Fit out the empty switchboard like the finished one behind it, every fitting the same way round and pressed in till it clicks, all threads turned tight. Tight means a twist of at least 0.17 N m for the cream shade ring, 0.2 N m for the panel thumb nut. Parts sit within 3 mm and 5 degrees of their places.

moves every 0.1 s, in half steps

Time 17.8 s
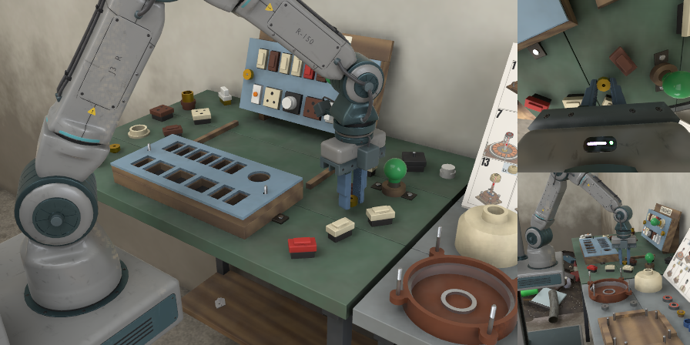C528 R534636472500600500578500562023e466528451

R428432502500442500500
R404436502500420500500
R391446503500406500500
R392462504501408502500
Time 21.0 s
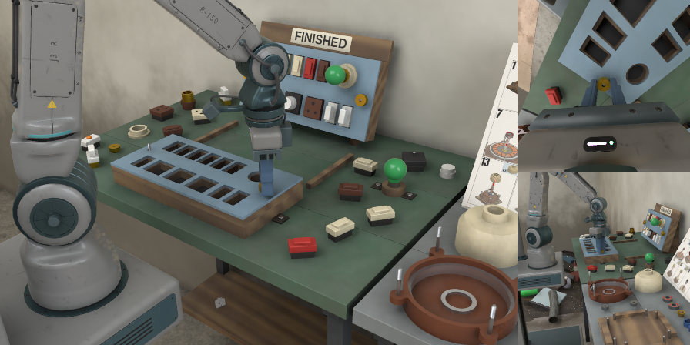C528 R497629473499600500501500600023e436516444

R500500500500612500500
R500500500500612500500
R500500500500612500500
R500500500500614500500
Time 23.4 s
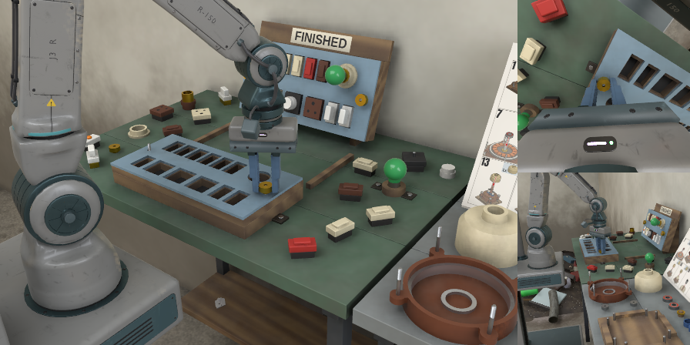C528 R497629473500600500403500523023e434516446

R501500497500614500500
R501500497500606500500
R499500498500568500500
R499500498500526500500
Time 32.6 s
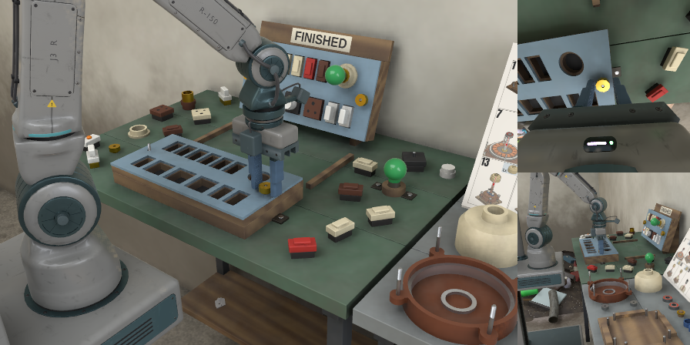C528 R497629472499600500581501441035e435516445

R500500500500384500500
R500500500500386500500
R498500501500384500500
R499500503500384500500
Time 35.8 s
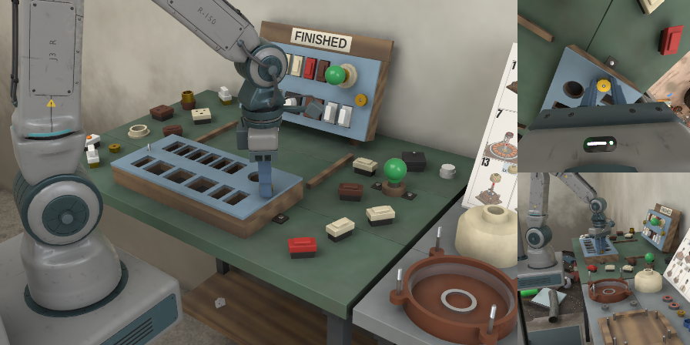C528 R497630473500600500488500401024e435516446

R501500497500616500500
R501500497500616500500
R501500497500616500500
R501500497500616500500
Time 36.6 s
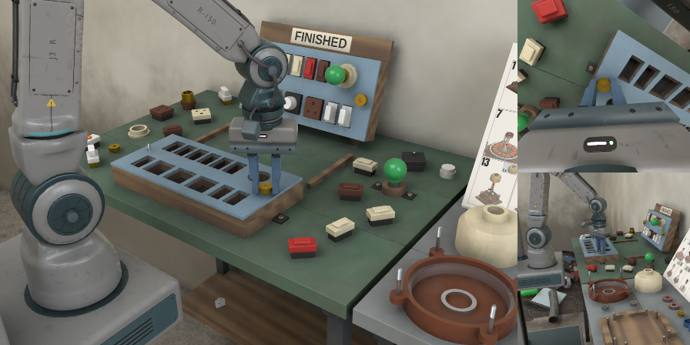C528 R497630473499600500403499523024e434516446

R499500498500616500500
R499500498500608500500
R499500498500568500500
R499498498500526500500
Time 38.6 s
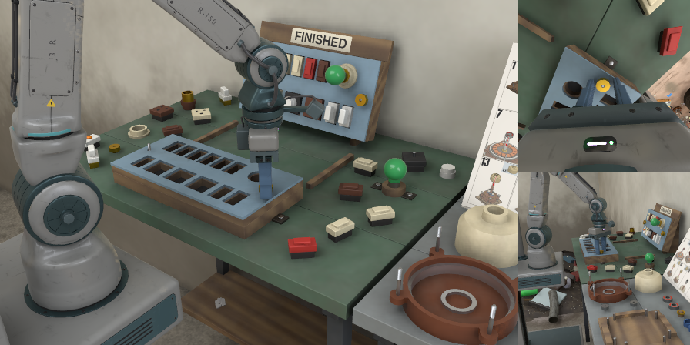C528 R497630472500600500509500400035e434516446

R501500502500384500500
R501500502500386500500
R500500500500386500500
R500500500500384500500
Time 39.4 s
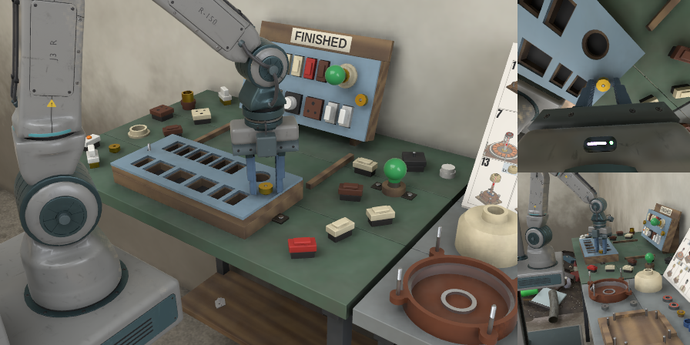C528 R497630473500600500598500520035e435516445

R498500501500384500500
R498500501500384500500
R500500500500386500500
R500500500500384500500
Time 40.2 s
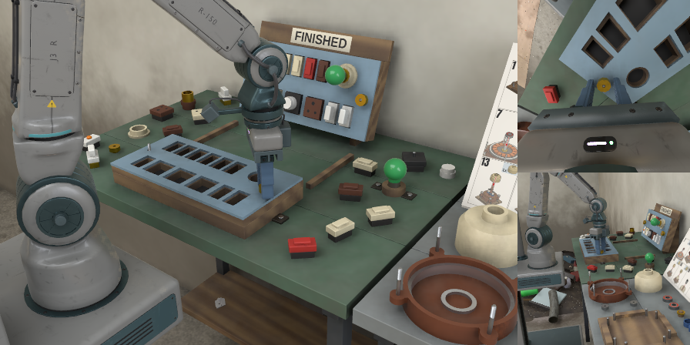C528 R497630473500600500483500598035e435516445

hold
hold
R500500500500548500477
R500500500500594500500
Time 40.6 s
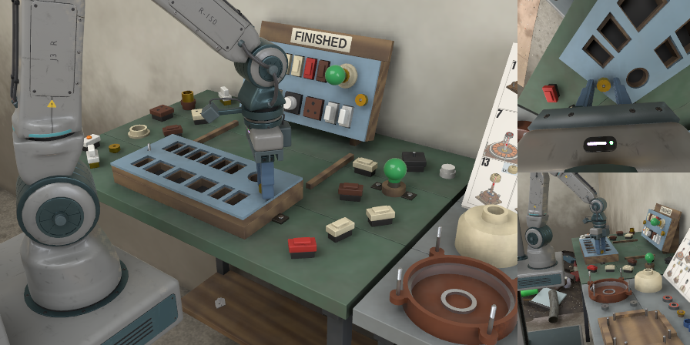C528 R497630473500600500493500600025e435516445

R500500500500614500500
R500500500500614500500
R500500500500616500500
R502500499500610500500
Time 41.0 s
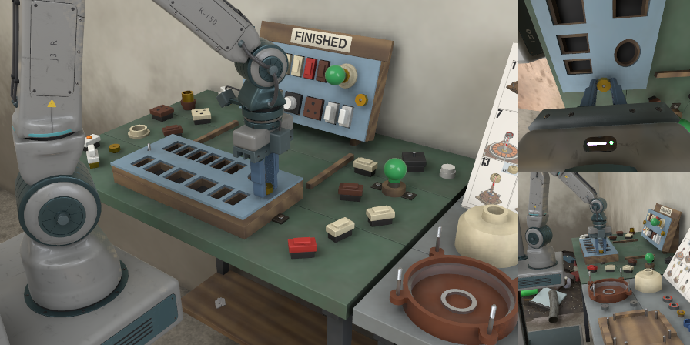C528 R497630473499600500569501573025e435516445

R502500499500584500500
R502500499500558500500
R502500499500542500500
R502500499500538500500
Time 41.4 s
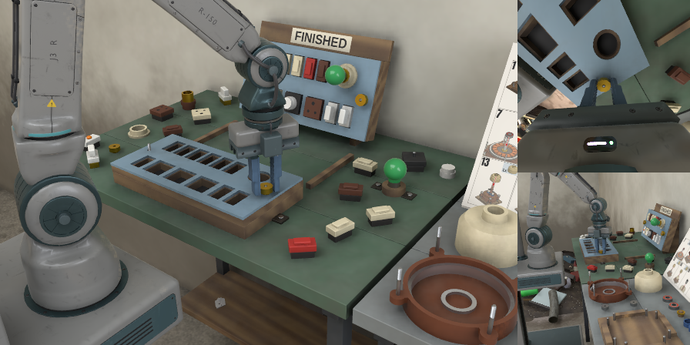C528 R497630473499600500595501532025e435516445

R502500499500538500500
R502500499500544500500
R502500499500568500500
R502500499500596500500
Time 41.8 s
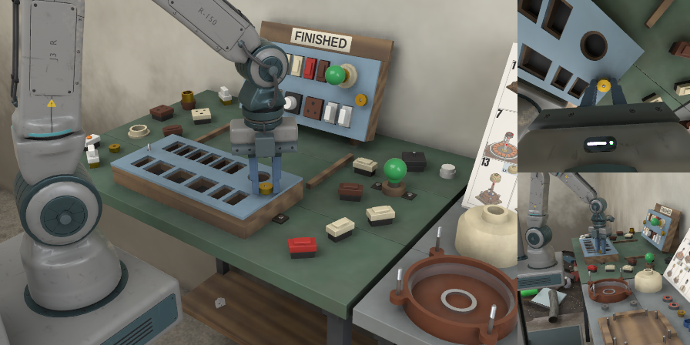C528 R497630473499600500600501496025e435516445

R502500499500612500500
R502500499500616500500
R502500499500616500500
R501500497500616500500
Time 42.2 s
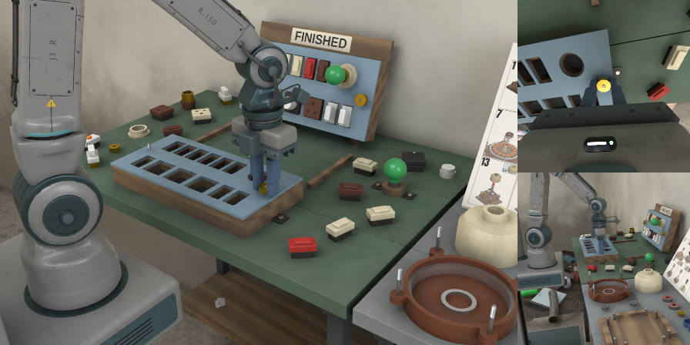C528 R497630473500600500565501424025e435516446

R501500497498616501500
R501500497498616501500
R501500497500616500500
R501500497500614500500
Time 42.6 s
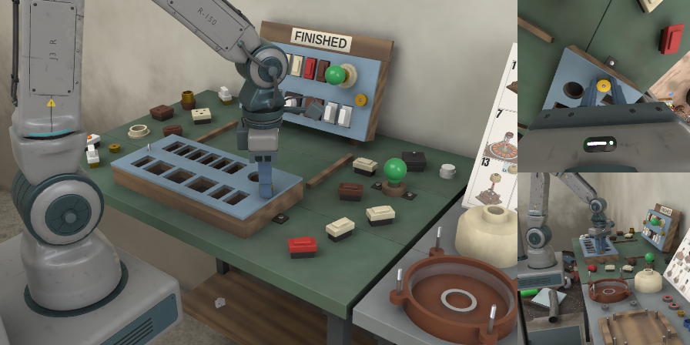C528 R497630473499600500486500401025e435516446

R501500497500614500500
R501500497498616501500
R501500497498616501500
R499500498498616501500
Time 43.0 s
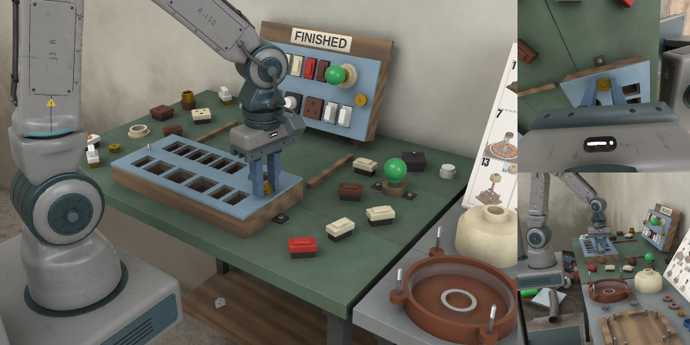C528 R497630473499600500418500443025e434516446

R499500498498616501500
R499500498498616501500
R499500498498616501500
R499500498498616501500
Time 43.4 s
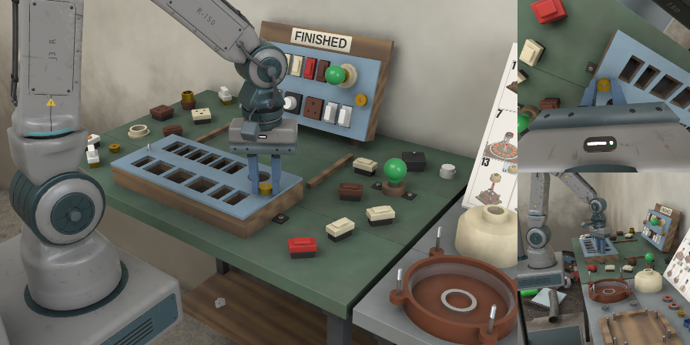C528 R497630473500600500403500524025e434516447

R499498498500616500500
R500500500500496500500
hold
hold
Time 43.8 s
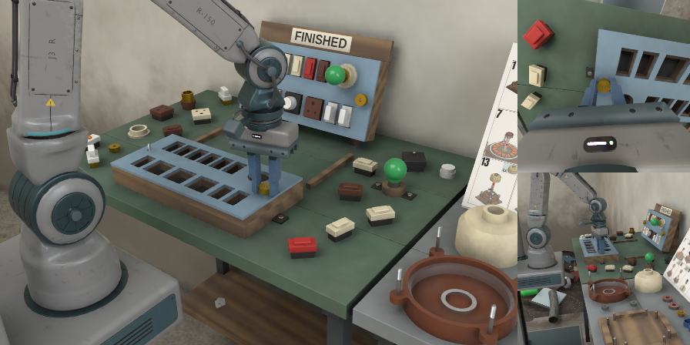C528 R497630472499600500409500542023e434516447

hold
hold
R501500502500514500500
R501500502500524500500
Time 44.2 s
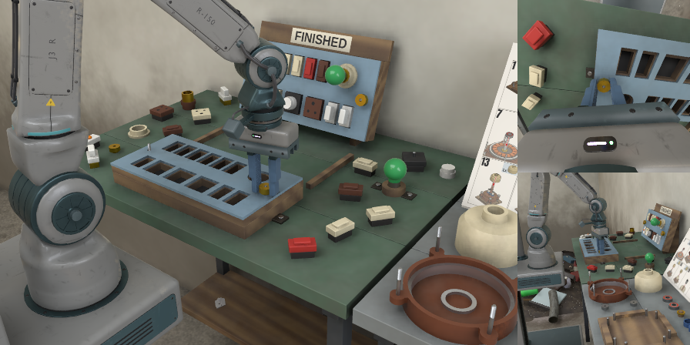C528 R497630472499600500411500545023e434516447

R501500502500520500500
hold
hold
R501500502500514500500
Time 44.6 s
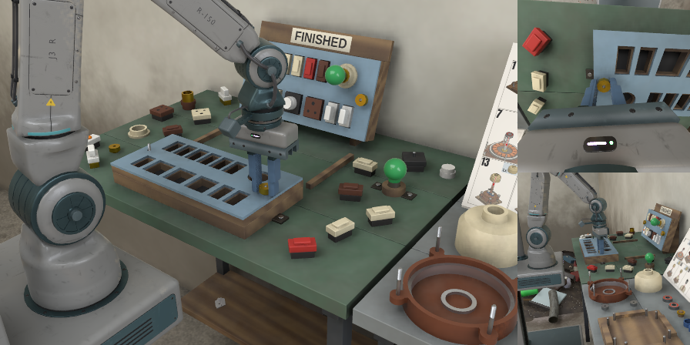C528 R497630472499600500415500552023e434516447

R501500502500524500500
R501500502500520500500
hold
hold
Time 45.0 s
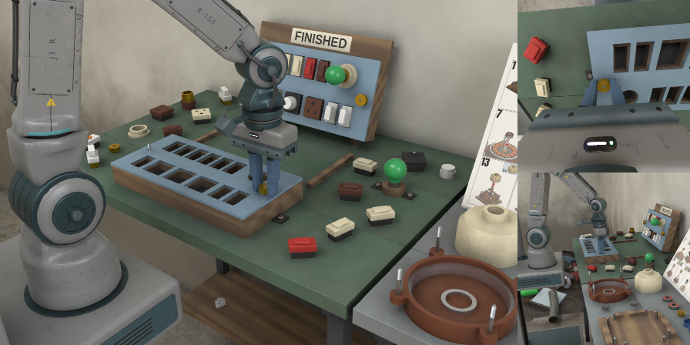C528 R497630472499600500421500562023e434516447

R500500500502510499500
R500500500502516499500
R500500500500512500500
hold
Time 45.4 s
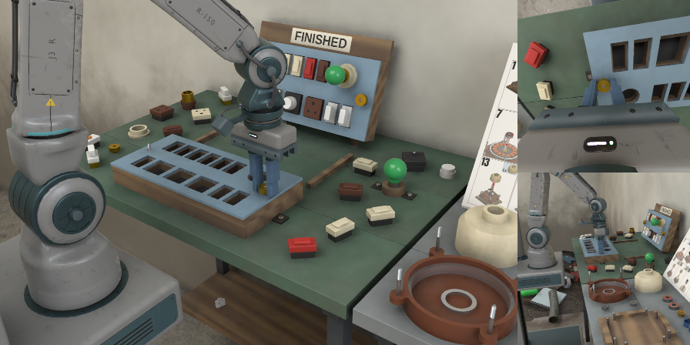C528 R497630472499600500425500567023e434516447

hold
R501500502500510500500
R501500502500516500500
R500500500500514500500
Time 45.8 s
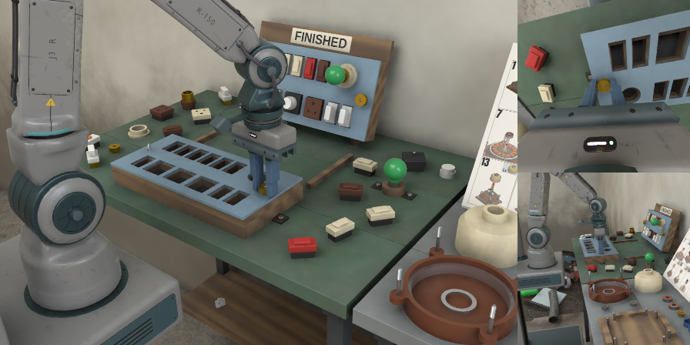C528 R497630472499600500430500571023e434516447

hold
hold
R500500500500502500517
hold
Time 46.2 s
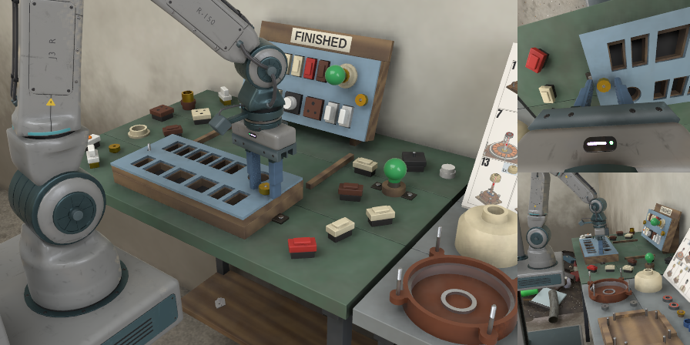C528 R497630472499600500431500572040e434516447

hold
hold
R500496500
R497480502
R488462507500494500500
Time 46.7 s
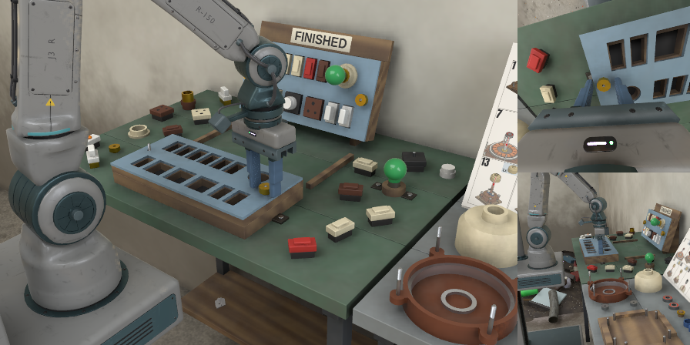C528 R497628473499600500431500572040e433516446

R459452521500472500500
R431454537500448500500
R408462553500426500500
R401472561500412500500
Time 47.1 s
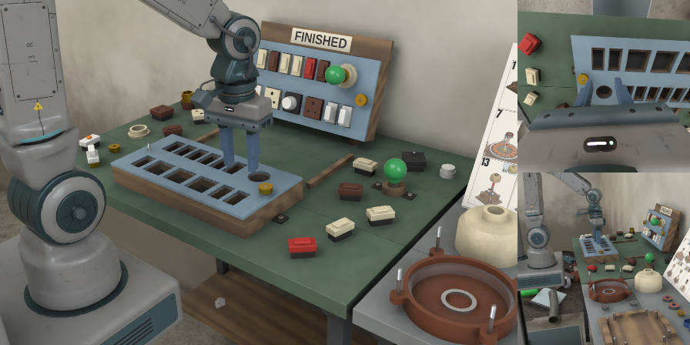C528 R484619480500600500411500545040e422514438

R402482563500404500500
R409490562501400502500
R415494560499400503500
R418496563499400503500
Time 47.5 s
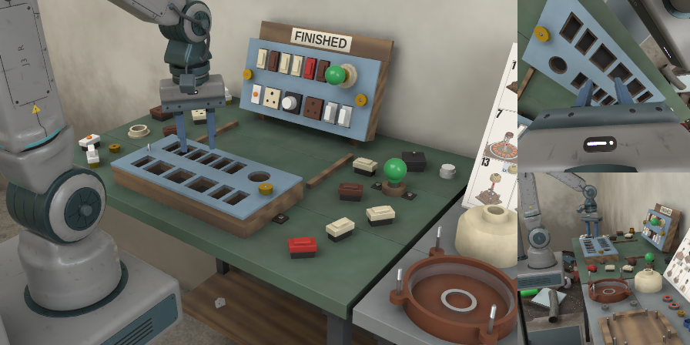C528 R465616492500600499403500476040e417515433

R423498563501400502500
R425502562501400502500
R427504562501402502500
R428506564501402502500
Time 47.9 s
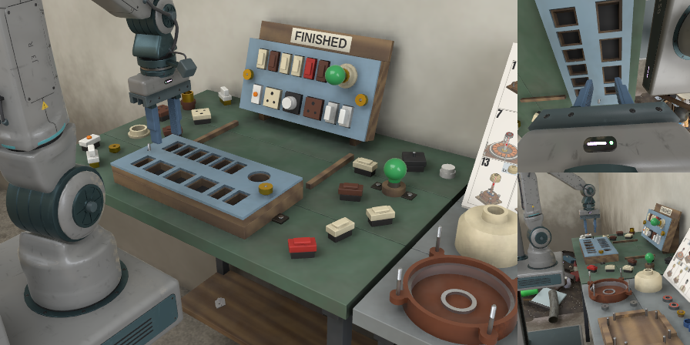C528 R449616505500600499444499417040e418514435

R431508565501402502500
R430510568500400500500
R430512570500400500500
R429516573501402502500
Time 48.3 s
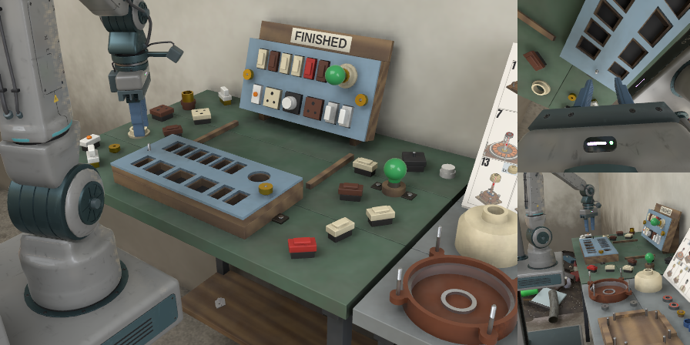C528 R434618519501600499513499401040e420515445

R429522577501402502500
R429528582501402502500
R433538580500412500500
R444544571500424500500
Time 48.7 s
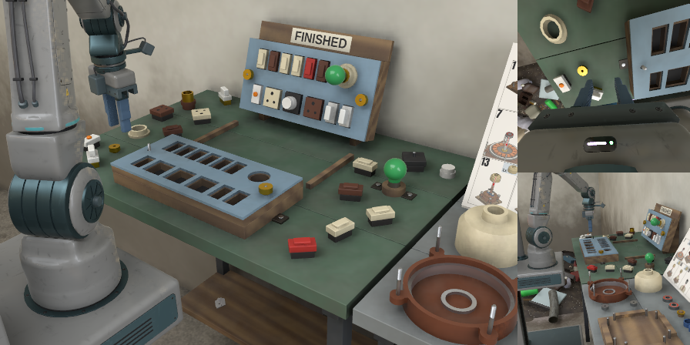C528 R419624536500600499573499432040e422518463

R459544553501442502500
R476540535501462502500
R490530515500480500500
R497520506500490500500
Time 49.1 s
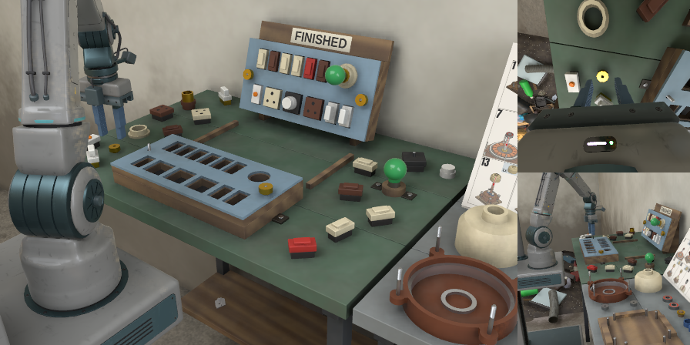C528 R413633544500600499591499458040e423522475

R498510501
R500506500
hold
R502500499
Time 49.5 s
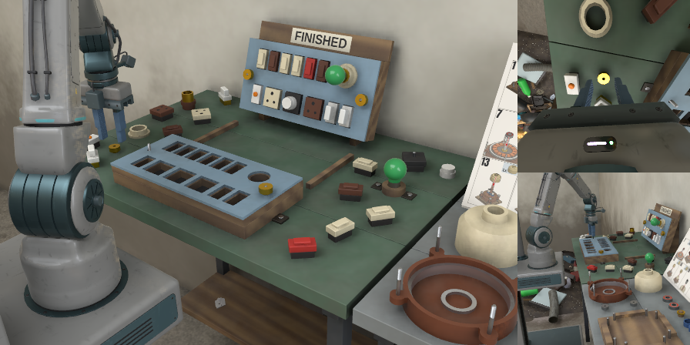C528 R413634544500600499592500460040e423522476

hold
hold
R500510500
R500520500502500499500
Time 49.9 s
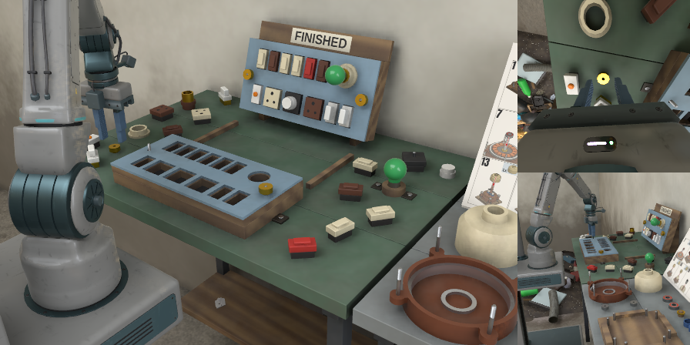C528 R413635544500600499592500460040e423522476

R500526500
R500526500
R500522500
R500514500
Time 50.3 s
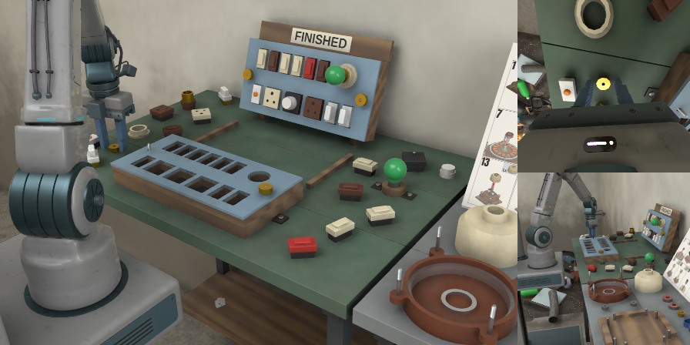C528 R413640544500600500592500460040e423524479

R502506499
hold
hold
R500500500
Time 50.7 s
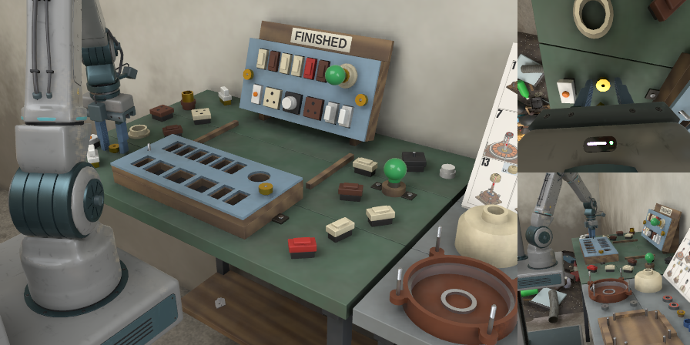C528 R413641544500600500592500460040e423524480

R500500500501500502472
hold
hold
hold
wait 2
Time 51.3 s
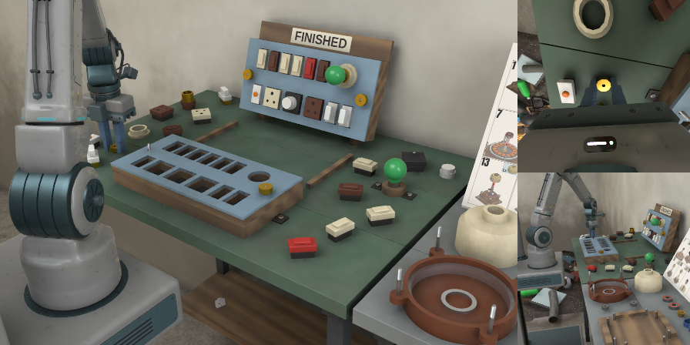C528 R413641544500600500592500460025e424524479

R499478498500498500500
R501456497500490500500
R501440490500462500500
R503438482500432500500
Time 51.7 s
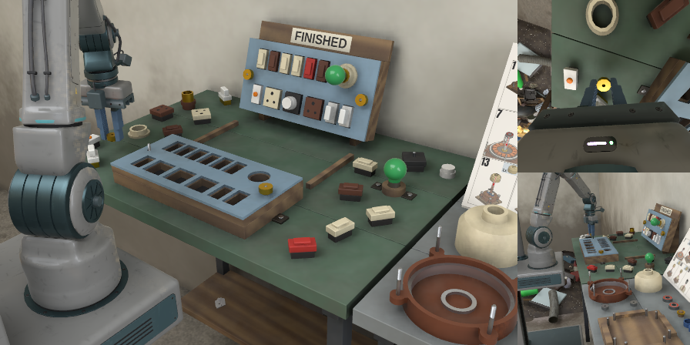C528 R413632543500600500597500477025e424522474

R507440475500412500500
R508446470500402500500
R510454469500398500500
R513460467499398498500
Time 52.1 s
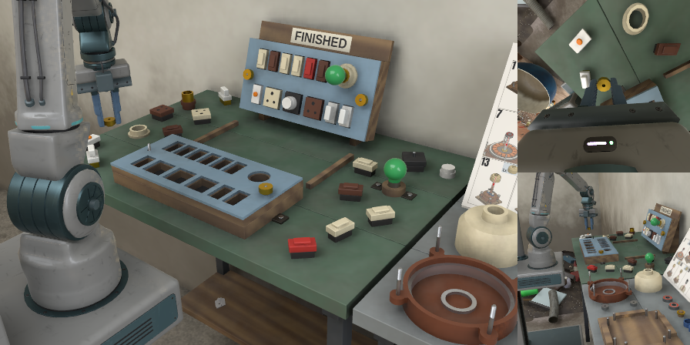C528 R415621537499600500589500546025e424518463

R519466464499398498500
R521472465500398500500
R526478465500398500500
R531482466500398500500
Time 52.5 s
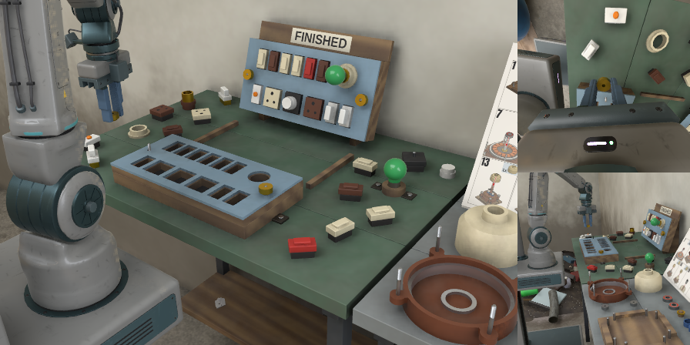C528 R420616529500600500534500594025e422516453

R536490466500398500500
R540496470500396500500
R545504474499396498500
R550512478499400498500
